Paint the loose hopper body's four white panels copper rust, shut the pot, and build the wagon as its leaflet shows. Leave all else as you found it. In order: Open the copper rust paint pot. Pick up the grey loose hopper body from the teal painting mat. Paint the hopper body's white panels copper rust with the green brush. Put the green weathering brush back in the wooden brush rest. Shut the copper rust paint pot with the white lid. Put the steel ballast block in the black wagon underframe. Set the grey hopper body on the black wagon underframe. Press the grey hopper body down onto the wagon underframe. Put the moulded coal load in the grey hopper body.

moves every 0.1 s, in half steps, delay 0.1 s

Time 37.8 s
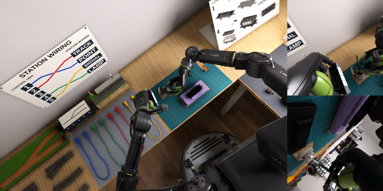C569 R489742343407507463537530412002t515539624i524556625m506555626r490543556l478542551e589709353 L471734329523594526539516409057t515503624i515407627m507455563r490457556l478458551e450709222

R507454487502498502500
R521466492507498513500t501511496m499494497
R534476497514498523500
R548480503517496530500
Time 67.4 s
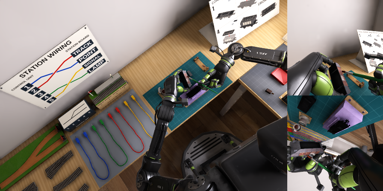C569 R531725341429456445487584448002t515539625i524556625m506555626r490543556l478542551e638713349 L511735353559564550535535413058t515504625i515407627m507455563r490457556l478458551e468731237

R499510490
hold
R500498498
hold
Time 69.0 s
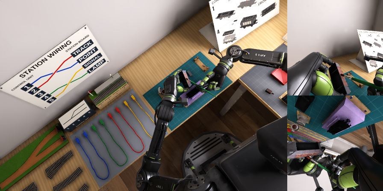C569 R530727338429456445487584448002t515539624i524556625m506556626r490543556l478542551e638714349 L511736353559564550535535413058t515504625i515407627m507455563r490457556l478458551e468731237

R507496491
R506486501
R508482501
R511484495
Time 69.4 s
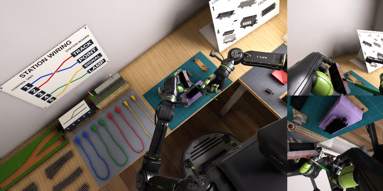C569 R532727336429456445487584448002t514539624i524556625m506556626r490543556l478542551e639714348 L511735353559564550535535413058t515504625i515407627m507455563r490457556l478458551e468731237

R509488495
hold
hold
hold
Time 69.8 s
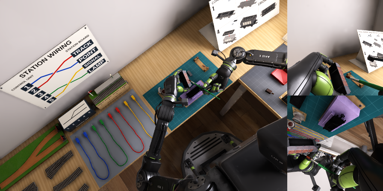C569 R533725336429456445487584448002t515539624i524556625m506556626r490543556l478542551e641712348 L511735353559564550535535413058t515504625i515407627m507455563r490457556l478458551e468731237

R514490497509500493500 L483482490499508510500
R526484496515498485500 L466466481500518520500e423426503
R521490508522496480500 L454456476500522526500
R508502519524496476500 L448454473498522524500
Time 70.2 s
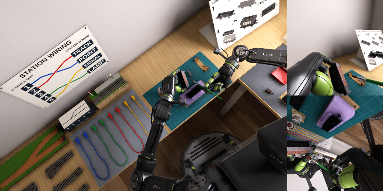C569 R536724336427462442492588453002t515539624i524556625m506556626r490543556l478542551e644709349 L508732351557568546527537411058t515504625i515407627m507455563r490457556l478458551e461724237

R501508528527496474500 L444450473498522524500
R501510530527496474500 L442448472498522524500
R501510532527496474500 L443446470498522524500
R503512532527498474500 L445448471498522524500
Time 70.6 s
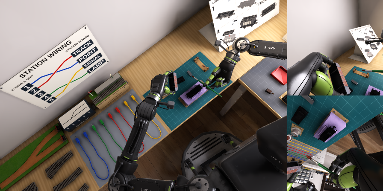C569 R537726341425488435510595471002t515539624i524556625m506556626r490543556l478542551e643702354 L495722345550579536505539408058t515504625i515407627m507455563r490457556l478458551e446703235

R503512534527498474500 L447448471498522524500
R501512534527496474500 L452452473498522524500
R501514534527496474500 L460458478498524524500
R501516536527496474500 L464462480500522522500
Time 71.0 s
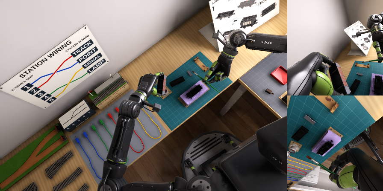C569 R537731349427515434529595490002t515539624i524556625m506556626r490543556l478542551e638696358 L484712338540587527483536408058t515504625i515407627m507455563r490457556l478458551e442692232

R501516536527496474500 L479476488501514514500
R501516536527496474500
R501516536527498474500t502510497m500493497 L502498498
R500516538527498474500
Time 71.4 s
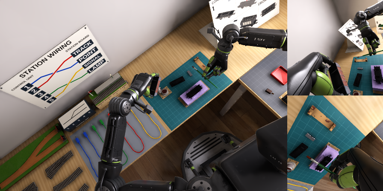C569 R537736357434542437546588510002t515539624i524556625m506556626r490543556l478542551e630692362 L478707336534591523469534411058t515504625i515407627m507455563r490457556l478458551e441689232

R500516538527496474500
R499516536527496474500
R499518534527496474500
R501518534527496474500
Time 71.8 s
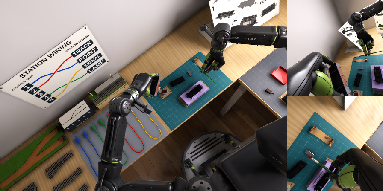C569 R537741366446565447561574527002t515538625i524556625m506555626r490543556l478542551e621689365 L478707336534591523469533411058t515504625i515407627m507455563r490457556l478458551e441689232

R501516534526498476500
R499516534529498475500
R499518532527496474500
R499516530527496474500
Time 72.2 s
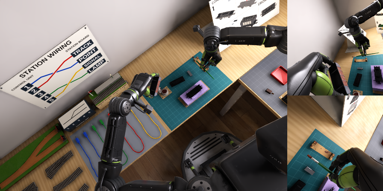C569 R538746375461583460573554542002t515538625i524556625m506555626r490543556l478542551e612686366 L478707336534591523469533411058t515504625i515407627m507455563r490457556l478458551e441689232

R499516528527496474500
R500514526527498474500
R500514524529498475500
R498514522528496477500 Lt502490501i500509501
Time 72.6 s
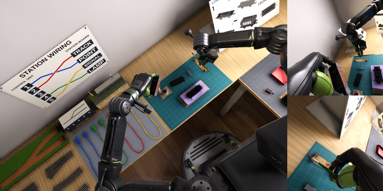C569 R538750382479595477580530552002t515538625i524556625m506555626r490543556l478542551e601685365 L478708336534591523469533411058t515504625i515407627m507455563r490457556l478458551e441689232

R498512520527496474500
R498510518524496476500
R499506512515498485500
hold
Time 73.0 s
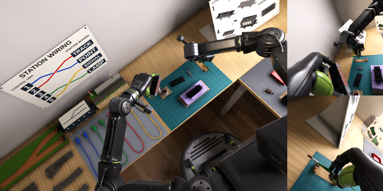C569 R538754388498600496581504558002t515538625i524556625m506555626r490543556l478542551e591685363 L478708336534591523469534411058t517504624i515407627m507455563r490457556l478458551e441689232

Lt499490501
hold
hold
R502498498
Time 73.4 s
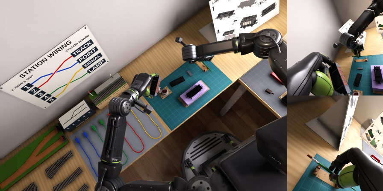C569 R538754388500600499581501558002t515538625i524556625m506555626r490543556l478542551e589685363 L478707336534591523469534411058t516504624i515407627m507455563r490457556l478458551e441689232

L504498498
hold
hold
L504498500
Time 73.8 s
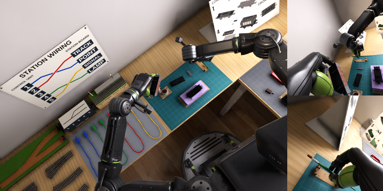C569 R538754388500600499581501558002t515538625i524556625m506555626r490543556l478542551e589685363 L478708336534591523469534411058t516504624i515407627m507455563r490457556l478458551e441689232

hold
hold
R504514500495494510500
R504530500491490515500
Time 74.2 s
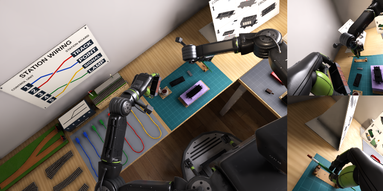C569 R538754388500600499581501558002t515538625i524556625m506555626r490543556l478542551e589685363 L478708336534591523469534411058t516504624i515407627m507455563r490457556l478458551e441689232

R504528502493494511500
R502516500
R502512500
R502510498
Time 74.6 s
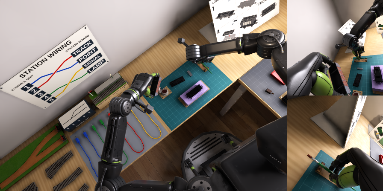C569 R538760388493600494578510562002t515538625i524556625m506555626r490543556l478542551e593688363 L479708336534591523469534411058t516504624i515407627m507455563r490457556l478458551e441689232

R502506498 Lt499490501
hold
hold
hold
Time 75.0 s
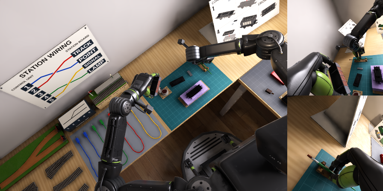C569 R538761388493600494578509562002t515538625i524556625m506555626r490543556l478542551e593688363 L478708336534591523469534411058t515504624i515407627m507455563r490457556l478458551e441689232

hold
Rt500508497m500496498
Rt500503499i500499499m500499499
Rt500499500i500501500m500501500
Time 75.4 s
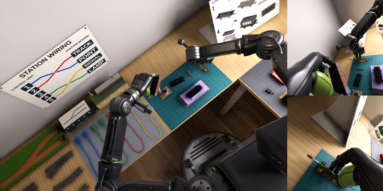C569 R538761388493600494578509562002t515538625i524556625m506555626r490543556l478542551e593688363 L479708336534591523469534411058t515504624i515407627m507455563r490457556l478458551e441689232

Rt500497500i500504500m500503500
Rt500497500m500503500
hold
Rt500496500i500502500m500504500r500498504l501498502
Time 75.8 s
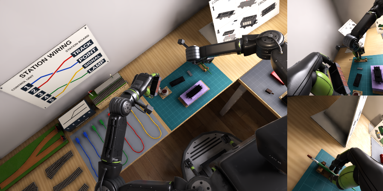C569 R538761388493600494578509562008t515536625i525559625m506558626r490543556l478542551e593688363 L479708336534591523469534411058t515504624i515407627m507455563r490457556l478458551e441689232

Rl500499503
Rr500498507l501498506
hold
Rt500497500i499503501m500503500r500500504l500500503
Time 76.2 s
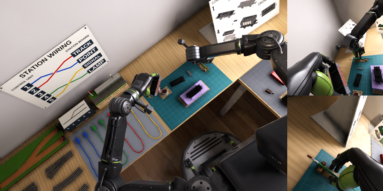C569 R538761388493600494578509562014t515532625i525561625m506561626r490541560l478540555e593688363 L479708336534591523469534411058t515504624i515407627m507455563r490457556l478458551e441689232

Rr500500502l500500502
Rt500498500i499503500r500500502l500500502
Rr500500502
R502494500
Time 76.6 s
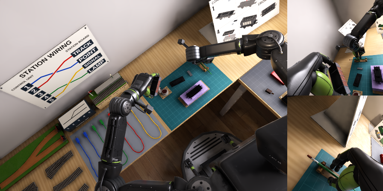C569 R538761388493600494578509562020t515529625i524564626m506564626r490541565l478539559e593688363 L479708336534591523469534411058t515504624i515407627m507455563r490457556l478458551e441689232

R502482500
R502464498
R502444498
R502434498
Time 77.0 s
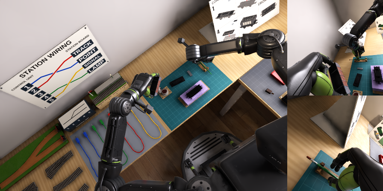C569 R538758388493600494578509562020t515529625i523564625m506564626r490541566l478539559e593686364 L478708336534591523469534411058t515504624i515407627m507455563r490457556l478458551e441689232

R502454498498498500500
hold
hold
hold
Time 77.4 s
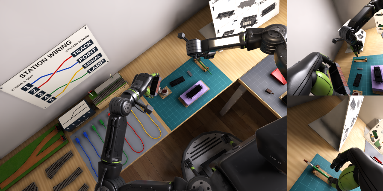C569 R538749388493600493578510562020t515529625i523565625m506564626r490541566l478539559e595682365 L479708336534591523469534411058t515504624i515407627m507455563r490457556l478458551e441689232

hold
hold
R504498500
hold
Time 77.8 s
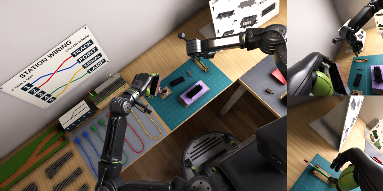C569 R538749388493600493578510562020t515529625i523565625m506564626r490541566l478539559e595682365 L479708336534591523469534411058t515504624i515407627m507455563r490457556l478458551e441689232

hold
hold
Rt500499500i500502501m500499499
Rt500490502i500512503m499493494
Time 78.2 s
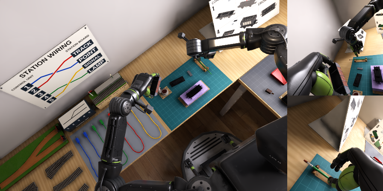C569 R538749388493600493578510562020t515529625i523565625m506564626r490541566l478539559e595682365 L479708336534591523469534411058t515504624i515407627m507455563r490457556l478458551e441689232

Rt500476502i497527502m499481477
Rt500466499i495534498m499482463
Rt500469497i494527496m501490462
Ri494515496m501499476
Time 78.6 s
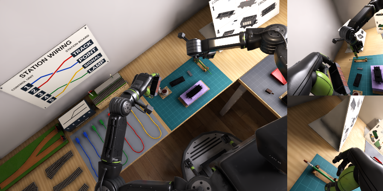C569 R538749388493600493578510562046t515507627i521591628m505546601r490541566l478539559e595682365 L479708336534591523469534411058t515504624i515407627m507455563r490457556l478458551e441689232

Rm501500488
Rm500499494
Rm500499497
R502478498 L498508484499506506500
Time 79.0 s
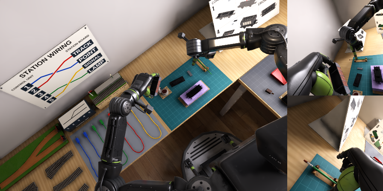C569 R538749388493600493578510562072t515488623i515606624m506544576r490541566l478539559e595682365 L479708336534591523469534411058t515504624i515407627m507455563r490457556l478458551e441689232

R502440498e499454506 L490524455498514516500
R500412498e501422506 L486538432498520522500
R500404498e498408502 L483544422498522524500e503490470
R502426498e496426498 L481546422498522524500e503492442
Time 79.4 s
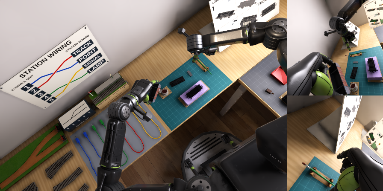C569 R538738388493600493578510562072t515488623i515606624m506543574r490541566l478539559e595673366 L476713327527594519458529414058t515504624i515407627m507455563r490457556l478458551e441688225

R502464498500500500500 L483546424498522524500
L489528447500516518500
L498514476499508508500
hold
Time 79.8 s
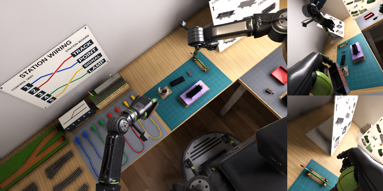C569 R538728388493600493578510562072t515488623i515606624m506543574r490541566l478539559e595663366 L472722312513598515441520422058t515504624i515407627m507455563r490457556l478458551e442685213

L502498500
hold
R502500498
R498504496500502504500
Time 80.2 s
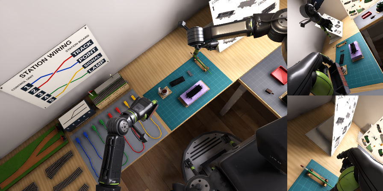C569 R538729388493600493578510562072t515488623i515606624m506543574r490541566l478539559e595663366 L472723312513598515441520422058t515504624i515407627m507455563r490457556l478458551e442685213

R489510491497506512500
R479518484494510518500e500506500
R468524475492514525500e500506500
R459528466489518531500e502512500
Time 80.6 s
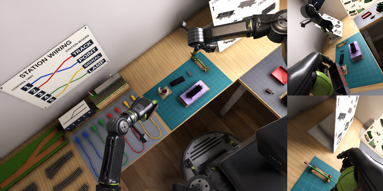C569 R535731386485599491579517559072t515488623i515606624m506543574r490541566l478539559e595664366 L472723312513598515441520422058t515504624i515407627m507455563r490457556l478458551e442685213

R452532459484524537500e502524502
R442532450480532540500e502526502 Lt501490501
R435530444476540546500e502522502
R430530435467546547500e502532500
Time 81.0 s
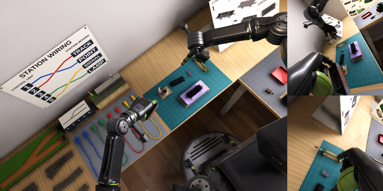C569 R522738377458590486580544540072t515488623i515606624m506543574r490541566l478539559e595668366 L472722312513598515441520422058t515504624i515407627m507455563r490457556l478458551e442684213

R426516431461554549500e502532500
R424506429453560548500e506536499
R424500429444566545500e504536498
R424488433436574542500e508540497
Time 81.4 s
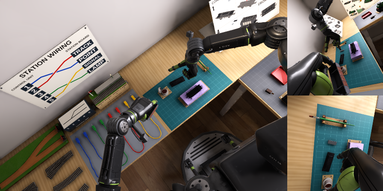C569 R505742363426566488567574493072t515488623i515606624m506543574r490541566l478539559e596675366 L472722312513598515441520422058t515504624i515407627m507455563r490457556l478458551e442685213

R430480437428576537500e506542497
R435468448418578534500e511542495
R441464460411580530500e513546493
R448458473405580525500e509542493
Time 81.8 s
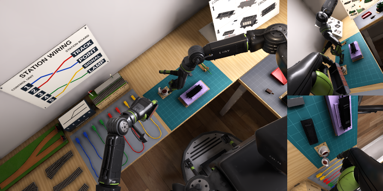C569 R488737350409541509522564427072t515488623i515606624m506543574r490541566l478539559e597683365 L472723312513598515441520422058t515504624i515407627m507455563r490457556l478458551e442685213

R457458486401576523500
R466458501400572521500
R477464514398568518500
R484468523398566518500
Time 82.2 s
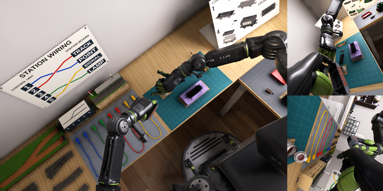C569 R478729348415543531465497407072t515488623i515606624m506543574r490541566l478539559e599691364 L472723312513598515441520422058t515504624i515407627m507455563r490457556l478458551e442685213

R493476529400562519500
R500484538406558519500e511544485
R508492543412554520500e509538485
R512496541418550520500e509530487
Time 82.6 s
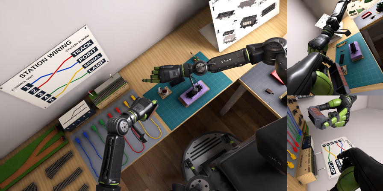C569 R476724356425559529434432468072t515488623i515606624m506543574r490541566l478539559e602701361 L472723312513598515441520422058t515504624i515407627m507455563r490457556l478458551e442685213

R516504540426546519500e507526489
R520510538436542518500e507524489
R523510534444536517500e507522491
R521510530452530516500e505518492
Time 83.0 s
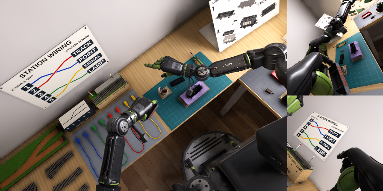C569 R478726363425563522442422524072t515488623i515606624m506543574r490541566l478539559e604705359 L472723312513598515441520422058t515504624i515407627m507455563r490457556l478458551e442685213

R520512524463526513500e503514492
R516508518473520508500e501508494
R513506511481514506500e500506496
R509504507490508503500
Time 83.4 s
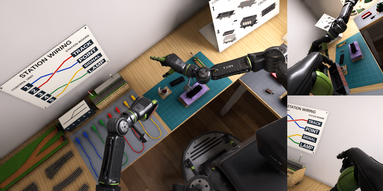C569 R482728369424562518456430556072t515488623i515606624m506543574r490541566l478539559e605708357 L472722312513598515441520422058t515504624i515407627m507455563r490457556l478458551e442685213

hold
hold
hold
R497498494
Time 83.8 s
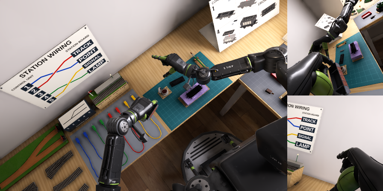C569 R483729370423562517459432561072t515488623i515606624m506543574r490541566l478539559e605708357 L472723312513598515441520422058t515504624i515407627m507455563r490457556l478458551e442685213

R473496469500496500500
R447502443500492500500
R442528436500492500500e440524474
R453554447500494500500e451534467 Lt499490501
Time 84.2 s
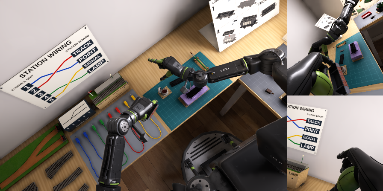C569 R477730363423562515457432560072t515488623i515606624m506543574r490541566l478539559e599710355 L472723312513598515441519422058t515504624i515407627m507455563r490457556l478458551e442685213

R479554470500496500500e477532472
R505540488e500524482
R524514500e518510498
R532498501e526500506
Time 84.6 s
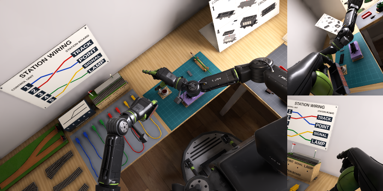C569 R471740356423562513455432558072t515488623i515606624m506543574r490541566l478539559e594716350 L472723312513598515441520422058t515504624i515407627m507455563r490457556l478458551e442685213

R534492499e529496509
R534496501e531498507
R534504501e530502505
R532508501
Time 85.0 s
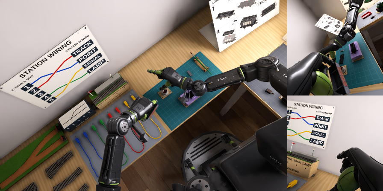C569 R478740356423562513455432558072t515488623i515606624m506543574r490541566l478539559e600716351 L472723312513598515441520422058t514504624i515407627m507455563r490457556l478458551e442685213

R526512500 Lt501490502
R518514502
R508514501
R504514500
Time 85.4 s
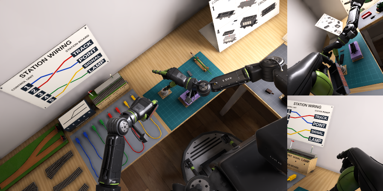C569 R483743357423562513455432559072t515488623i515606624m506543574r490541566l478539559e605718351 L472723312513598515441520422058t515504624i515407627m507455563r490457556l478458551e442685213

R502518498
R500516498t499498499
R500506500
R502494500t497495498
